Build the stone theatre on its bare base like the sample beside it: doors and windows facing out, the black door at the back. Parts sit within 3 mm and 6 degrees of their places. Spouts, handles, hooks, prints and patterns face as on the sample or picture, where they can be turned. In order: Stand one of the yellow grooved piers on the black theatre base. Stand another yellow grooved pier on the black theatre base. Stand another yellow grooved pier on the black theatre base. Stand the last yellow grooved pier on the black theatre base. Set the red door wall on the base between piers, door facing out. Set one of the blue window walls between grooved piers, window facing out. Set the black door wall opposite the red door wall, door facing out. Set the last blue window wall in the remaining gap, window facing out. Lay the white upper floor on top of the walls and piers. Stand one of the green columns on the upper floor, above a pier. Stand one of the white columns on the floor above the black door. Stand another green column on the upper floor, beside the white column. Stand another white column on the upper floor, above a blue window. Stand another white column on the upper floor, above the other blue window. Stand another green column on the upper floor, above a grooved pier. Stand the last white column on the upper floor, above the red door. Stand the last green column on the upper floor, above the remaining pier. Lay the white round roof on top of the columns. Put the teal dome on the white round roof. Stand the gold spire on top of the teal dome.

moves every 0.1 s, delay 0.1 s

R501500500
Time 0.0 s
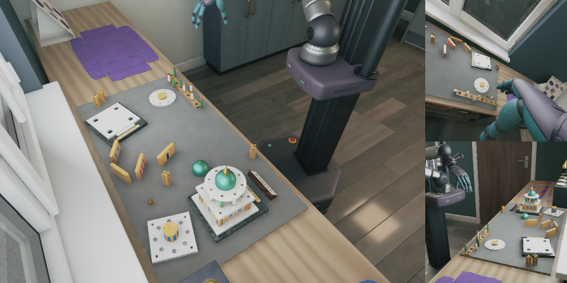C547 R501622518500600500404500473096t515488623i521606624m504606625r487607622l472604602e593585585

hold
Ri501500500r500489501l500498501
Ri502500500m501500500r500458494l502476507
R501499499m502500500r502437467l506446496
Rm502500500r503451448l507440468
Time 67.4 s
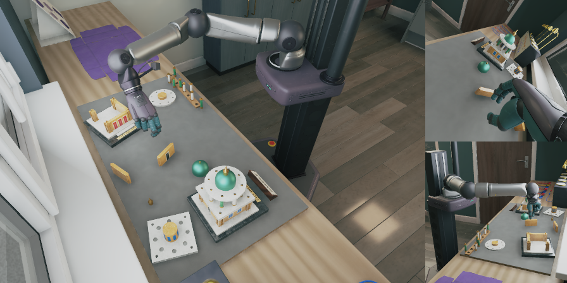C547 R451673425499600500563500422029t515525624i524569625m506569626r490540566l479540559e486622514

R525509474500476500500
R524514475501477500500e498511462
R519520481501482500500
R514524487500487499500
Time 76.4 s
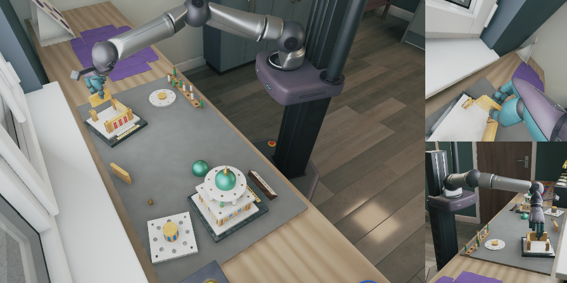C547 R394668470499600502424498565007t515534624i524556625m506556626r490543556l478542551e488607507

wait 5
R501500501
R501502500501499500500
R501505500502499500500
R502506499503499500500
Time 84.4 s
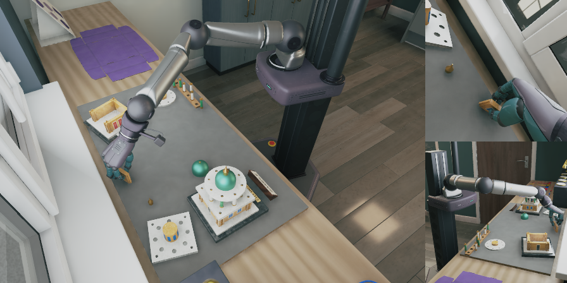C547 R428689392486598511440500420009t515533625i524557626m506558626r490540566l479539560e487619490

Rt501510497i499495498m500498498r500500498l500500499
Rt502516495i499493497m499496497r500500497l500500497
R501499501t502516495i498492497m499494497r500500497l501500497
Rr500500497
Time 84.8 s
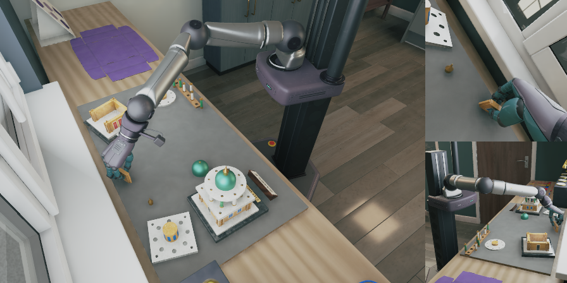C547 R428689392486598511440500420008t515534624i524556626m506557625r490540564l479539558e487620490

Rr500500497l501501498
Rr500500497l500500498
Rr500500497l500500498
R500494501r500500497l500500498
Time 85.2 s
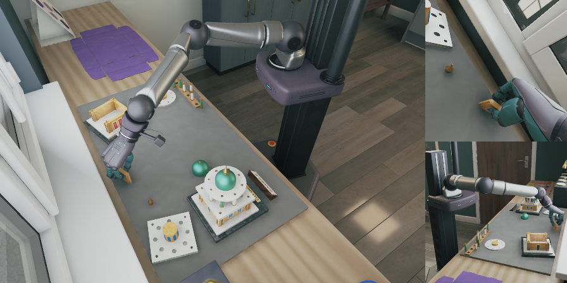C547 R428689392486598511440500420007t515535624i524556626m506557625r490540560l479539555e487619490

R500484501
R502475504499497500500r500501498l500501498e500492509
R505471510499492500500e499493519
R508475517499486499500
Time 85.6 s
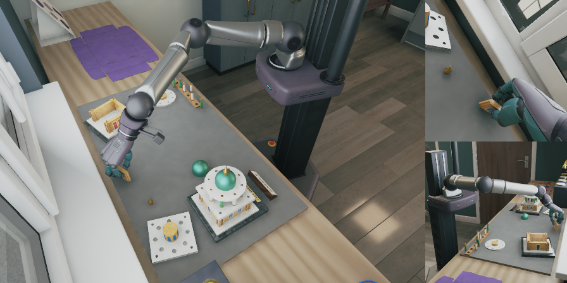C547 R428684393486599510442500419007t515535624i524556626m506557625r490541558l479540552e486617492

R510482522499482498500t502514495r499501499l500501499
R512489525499479498500
R513495526499478498500
R513497526499478499500t501514496r500501499
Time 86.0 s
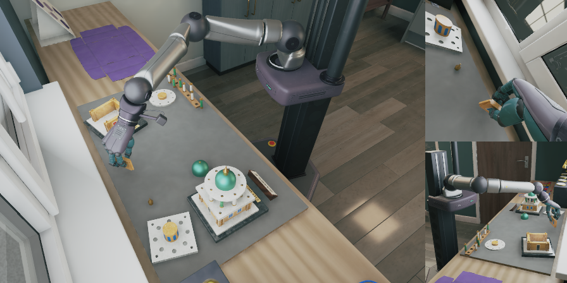C547 R432679400486599506460500408007t515535624i524556626m506557625r490542557l478541551e486618504

R512498526499478499500e500518530
R512498526499478500500e500521527
R512498526499477500500
R512499526499477500500
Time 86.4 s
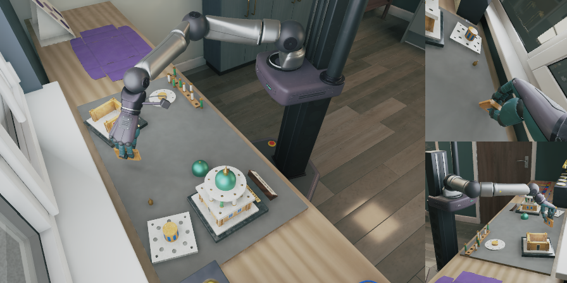C547 R436678409486599501488499401007t514535624i524556626m506557625r490542556l478541551e486624514

R512499525499477500500
R513499525500478500500
R513499525500478501500
R513500526500478501500e503515514
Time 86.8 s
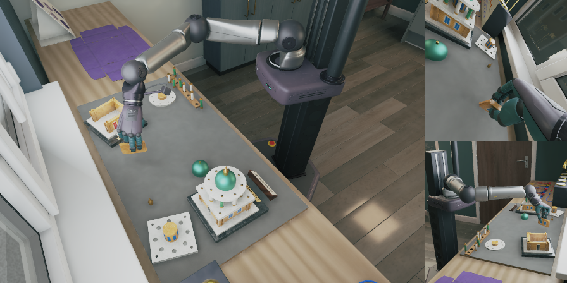C547 R439678416486599497511499401007t514535624i524556626m506557625r490542556l478541551e487629521

R512503526499478501500
R511508524499480501500
R509515520500483501500
R507518514500488501500
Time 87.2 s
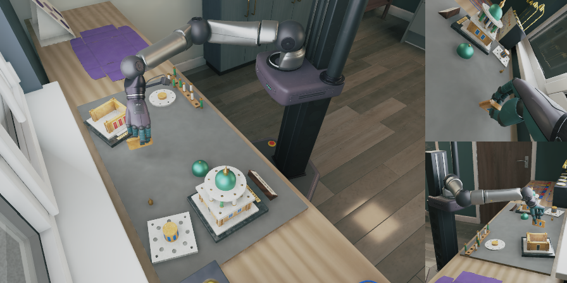C547 R443681425485599492537498407007t514535624i524556626m506557625r490542556l478541551e488634526

R504517508
R502511503500497500500
R501506501
hold
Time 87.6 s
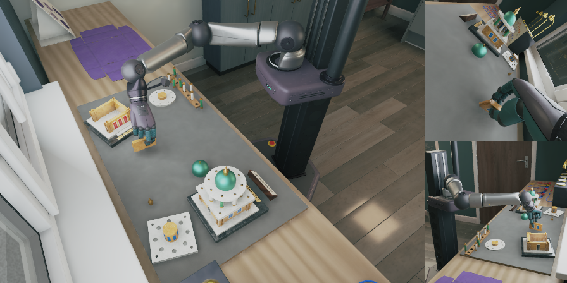C547 R444686427485599492542499409007t514535624i524556626m506557625r490542556l478541551e488637526

R501500500
hold
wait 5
R501500501
R501502501500501501500
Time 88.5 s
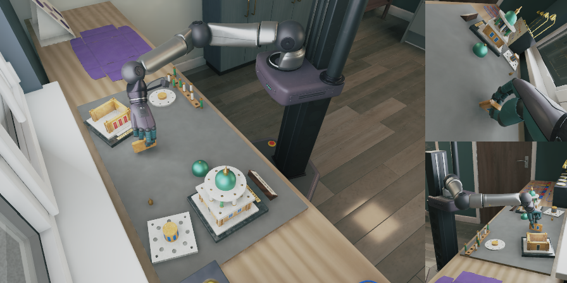C547 R444686427485599492543499410007t514535624i524556626m506557625r490542556l478541551e488637526

R501504501499501502500
R501506500499501503500
R501506500
R501505500
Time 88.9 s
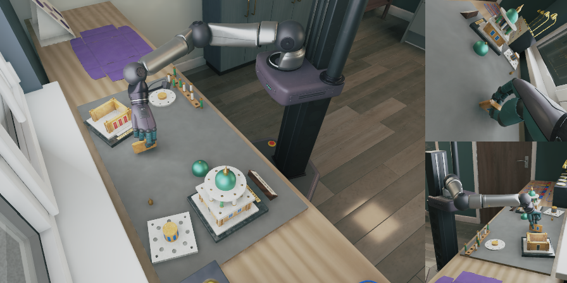C547 R444688427483598491542499409007t514535624i524556626m506557625r490542556l478541551e489638527

R501503501
hold
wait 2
Rt501507498i499496499m500497499
Rt501500500i500500501m500499500
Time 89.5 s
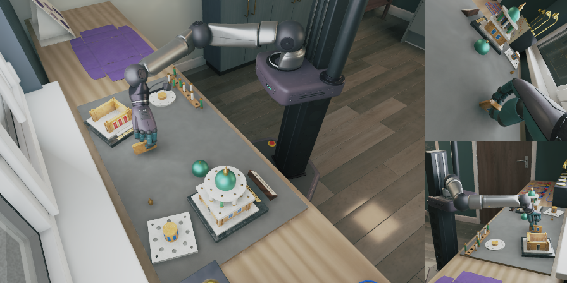C547 R444689427483598491542499409008t514534624i524557626m506558625r490542556l478541551e489638527

Rt500498500i500502500m500502500
R501498500500499500500t500496500i500504500m500504500e500503498
R500487500500500500500t500491500i501515500m500511500r500499502l500499502e500498499
R500475500500501500500i500511499m500509500r500497503l501497503e500490501
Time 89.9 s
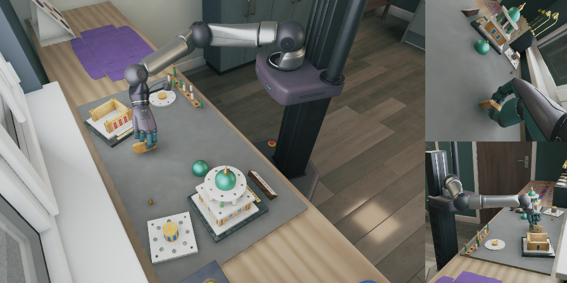C547 R444689427483598491542499409015t514531624i524560626m506561625r490542556l478541551e489638527

R500470500499507499500t501496500i500506499m500505500r500499506l501499505e501486506
R500473500498513498500r500499504l500499503e501486508
R500480501497518497500i500499500r500500503l500500502e503488513
R500487501497521497500r500500502l500500502e505490516
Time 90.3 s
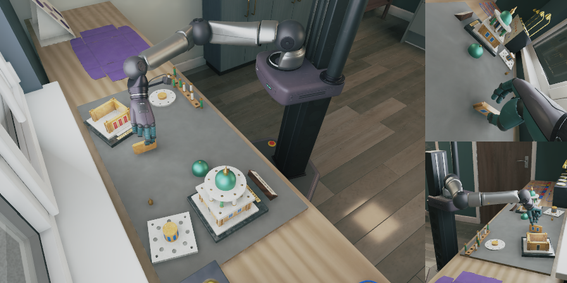C547 R444679427484598491531497405028t515525625i524569625m506568625r490540562l478539556e489634530

R500492500497523497500r500500502e505491515
R500495500497523497500r500500502l501500502
R500497500497523497500r500500502
R499498500497523497500r500500502l500500502
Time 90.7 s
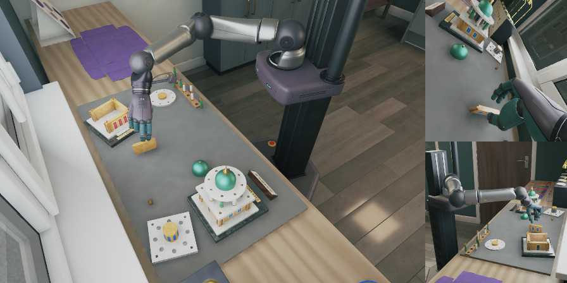C547 R444677427485599492508493401028t515525625i524568625m506568625r490540564l479539558e491630534

R500497500497524497500l500500501
R500498500497524497500e503479506
R500498500497524497500
R500499500497523497500
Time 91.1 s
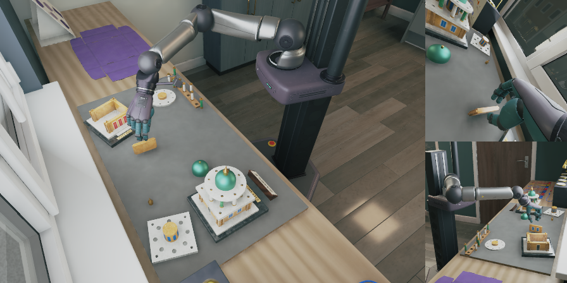C547 R443677427487599493476490403028t515525625i524568625m506568625r490540566l479539559e492623537

R500498500497523498500e502477499
R500499500497523498500
R500499500498524497500
R500499500498524497500
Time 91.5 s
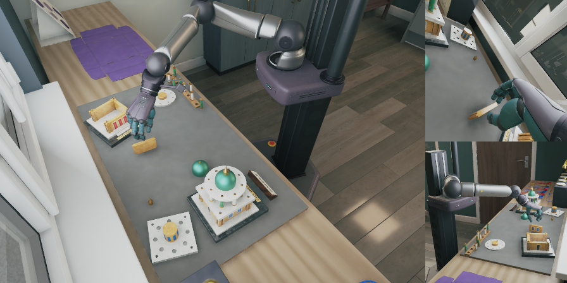C547 R443677426488599493454489412028t515525625i524568625m506568625r490540566l479539559e493615536

R499499499498524497500
R500499499498524497500e498489489
R499499500498524498500
R500499500498524498500
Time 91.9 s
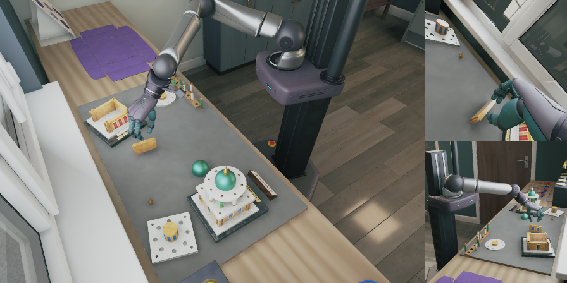C547 R443677426490599495432489428028t515525625i524568625m506568625r490540566l479539559e492610533

R499499500498524498500
R499498500498524498500
R500499500498524498500e495499483
R500499500499524498500
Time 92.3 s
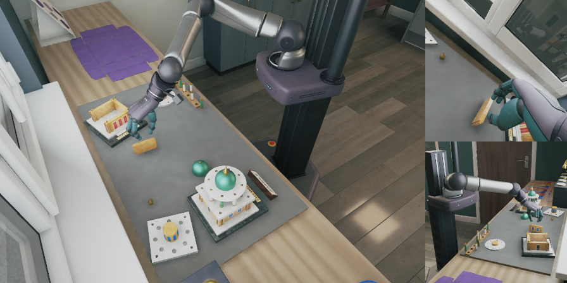C547 R442677426491599495414490450028t515525625i524568625m506568625r490540566l479539559e491608528

R500499500499523498500
R499499500499523498500
R500499500499523498500e495500478
R500499500499524498500
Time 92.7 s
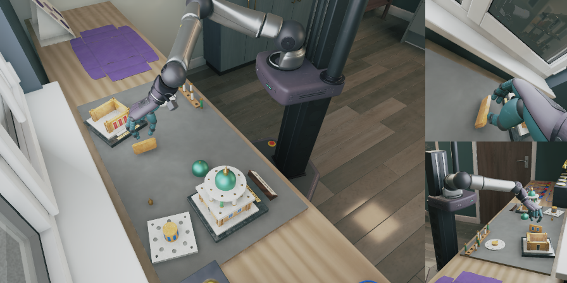C547 R442677426492600496404492475028t515525625i524568625m506568625r490540566l479539559e490607522

R500499500499524498500
R500499500499524498500
R499499500500524498500e496502475
R500499500500523498500
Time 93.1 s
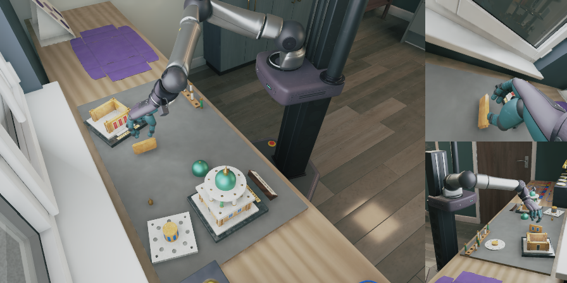C547 R442677426494600496400494503028t515525625i524568625m506568625r490540566l479539559e488607514

R500500500500523498500
R500500500500523498500
R499499501500524498500e497507474
R500499500500524498500
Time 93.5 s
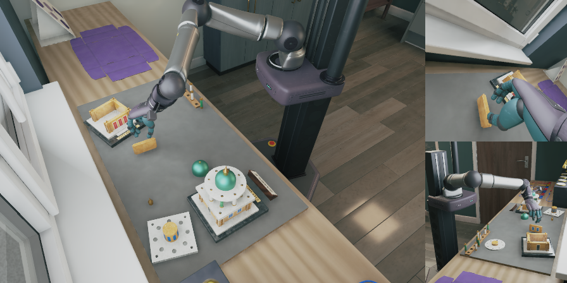C547 R441677426496600498405496530028t515525625i524568625m506568625r490540566l479539559e487608506

R500500501500524498500
R500500500500523498500
R499500501500523499500
R499501500500524499500
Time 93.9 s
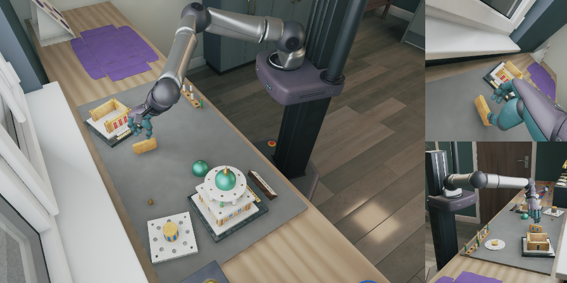C547 R441677426498600498417499555028t515525625i524568625m506568625r490540566l479539559e487610497

R500502501500524499500
R500503500501524498500
R500504501501523498500e504503473
R500506501501522499500e505500473
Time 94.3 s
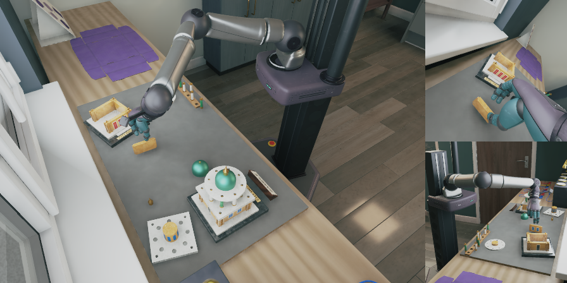C547 R441678426499600499435500576028t515525625i524568625m506568625r490540566l479539559e488612489

R500508501500518499500e504501477
R500510501500514500500e503503481
R500508501500509500500e502504488
R500504501500504500500e501502493
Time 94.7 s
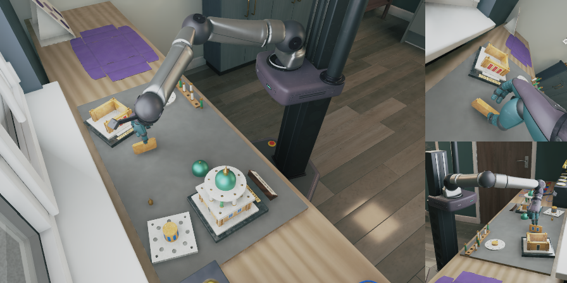C547 R440682425500600500453500588028t515525625i524568625m506568625r490540566l479539559e489612482

Re501500498
hold
hold
hold
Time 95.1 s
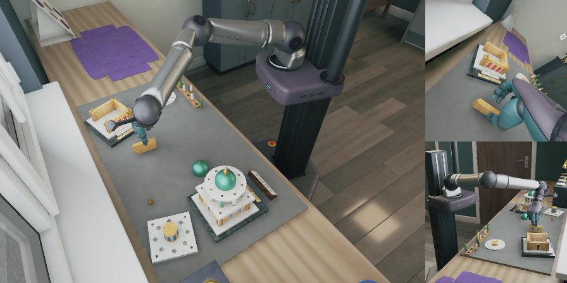C547 R440682425500600500454500589028t515525625i524568625m506568625r490540566l479539559e489612482

R501508501500501500500t500506500i500495500m500495500
R502516501500502500500
R502520501t500505500i500495500m500495500
R501517501t500505500i500495500m500495500
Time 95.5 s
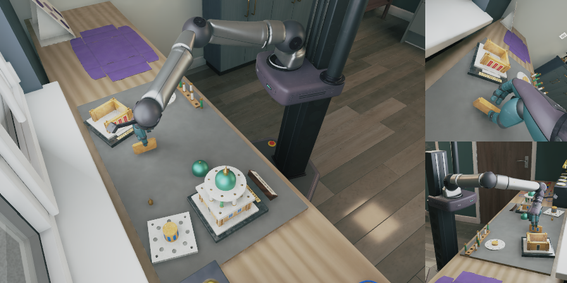C547 R440686425500600500455500589018t515531625i524563625m506563625r490540566l479539559e489614481

R501511501t500505500i500495500m500495500
Rt500505500i500494500m500495500
Rt500505500i500494500m500495500
Rt500502499i500499499m500499499
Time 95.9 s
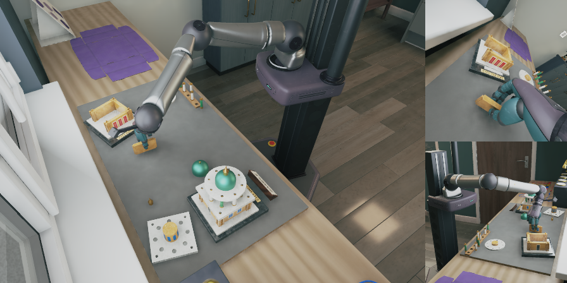C547 R440689425500600500455500589009t515534625i524558626m506558626r490540566l479539559e489615481

Rt501508497i499497498m500498498r500500499l500500499
Rt501514495i498495498m500496497r500500497l501500497
R500499501t501516495i498493498m500493497
Rt501514495r500500497l501501497
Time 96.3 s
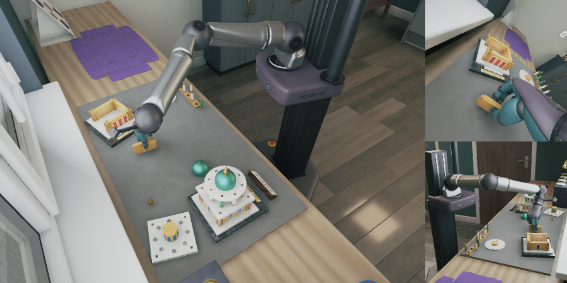C547 R440689425500600500455500589007t515536624i523558626m506558625r490540563l479539557e489616481

Rr500500497
Rr500500497l500500498
Rr500500497l500500498
hold
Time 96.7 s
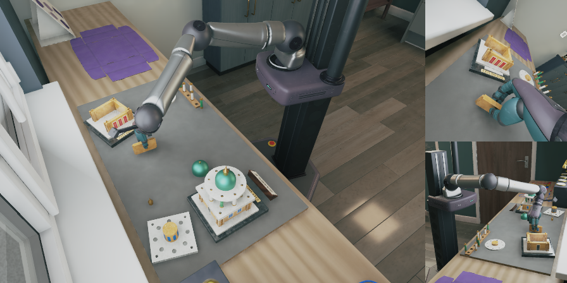C547 R440689425500600500455500589007t515536624i523558626m506558625r490540560l479540554e489616481

R501494501r500501497l500501498
R501485501
R499473502500497500500e501488506
R494464505499492500500r499501499l500501499e500482512
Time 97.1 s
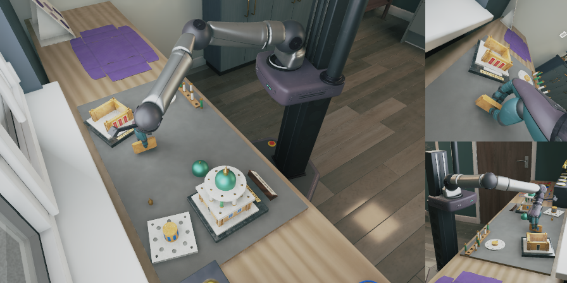C547 R440685425500600500455500589007t515536624i523558626m506558625r490541557l479541552e489613481

R489463508499486500500e500479518
R486469511500482500500e500480522
R484477512500479501500r500501499
R483483512500477501500
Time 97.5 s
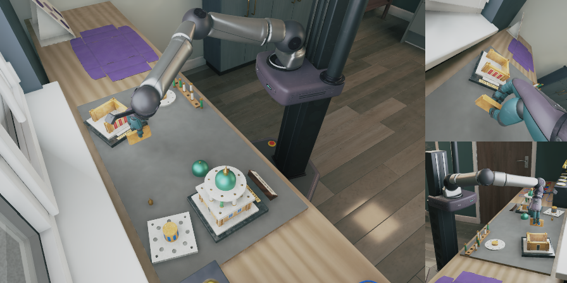C547 R436675428500600500439500579007t515536624i523558626m506558625r490542557l478541552e489607488

R482488513499477500500
R482490513499477500500
R482492512499477500500e499495528
R482492512500476501500
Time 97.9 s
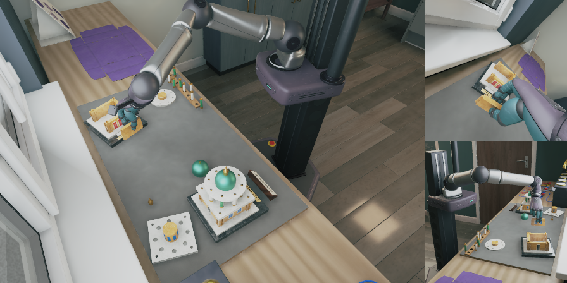C547 R430671432500600499420501560007t515536624i523558626m506558625r490542556l478542551e489603498

R482493512500476501500
R483493512500477501500
R483493513499477501500
R483493513499477501500e501501528
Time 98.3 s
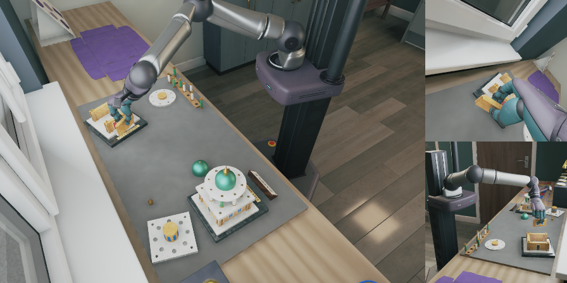C547 R423670435500600499407500536007t515536624i523558626m506558625r490542556l478542551e489601507

R482493513499477501500e501504528
R482493512500477501500e501506526
R482493512500477501500
R482493512500477501500
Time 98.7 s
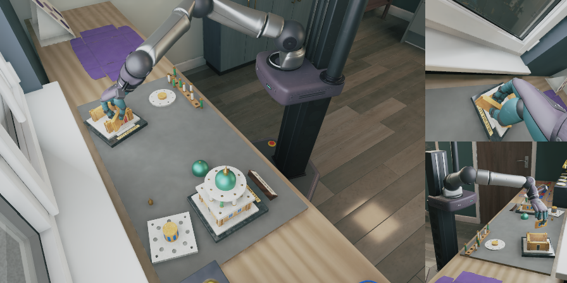C547 R417668439499600499400499509007t515536624i523558626m506558625r490542556l478542551e490602516

R482493512499477500500
R482493512499476500500
R482493513500476501500
R483493512500476501500e500517517
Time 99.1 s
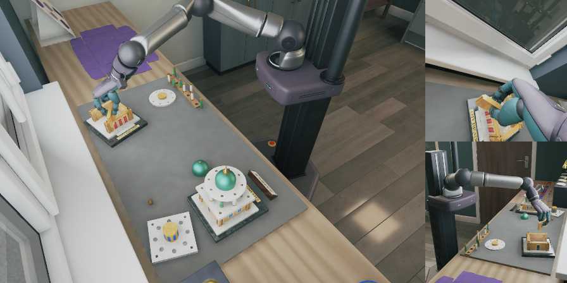C547 R411666443500600499402499482007t515536624i523558626m506558625r490542556l478542551e491605523

R482494512500477501500
R482494512499477501500
R482494512499477501500
R483495512499477501500
